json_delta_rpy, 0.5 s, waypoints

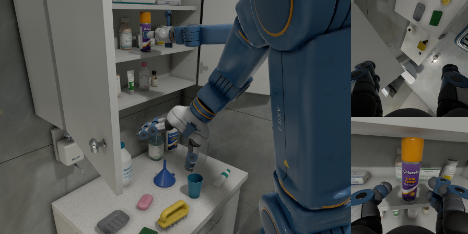R 775 -275 1595, 99 -13 -7, -13 -99 0, 63, tips 0 -44 116, 15 42 117, -15 42 117. L 354 124 1389, 50 31 -81, -69 -42 -59, 115, tips 0 72 116, 15 -71 117, -15 -71 117. Camera 6 542 1704, 57 -72 -40, -78 -63 3

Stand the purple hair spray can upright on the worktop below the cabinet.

{"right": {"position": {"x": 30.0, "y": -5.3, "z": -0.4}, "grip": 0.47, "thumb": {"thumb_x": 0.0, "thumb_y": 7.3, "thumb_z": -1.0}, "index": {"index_x": 0.0, "index_y": -6.6, "index_z": -1.0}, "middle": {"middle_x": 0.0, "middle_y": -6.6, "middle_z": -1.0}}, "left": {"position": {"x": -0.2, "y": 0.7, "z": 0.4}, "thumb": {"thumb_x": 0.0, "thumb_y": 0.2, "thumb_z": -0.1}, "middle": {"middle_x": 0.0, "middle_y": -0.2, "middle_z": -0.1}}}
